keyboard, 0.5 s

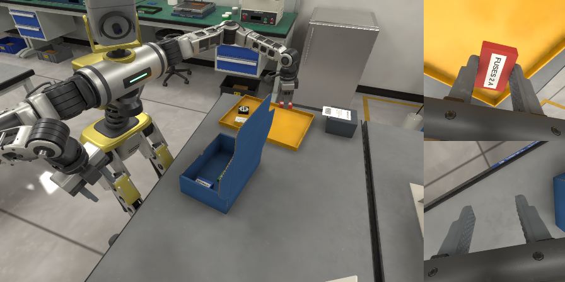R -275 514 437, 15 96 23, 54 -28 80, 50. L 334 612 1013, 11 99 -1, 14 0 99, 37. Base. Camera 702, 0 64 77, 100 -1 0

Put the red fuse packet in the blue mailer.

L> a84 r35 s69 e8 x11
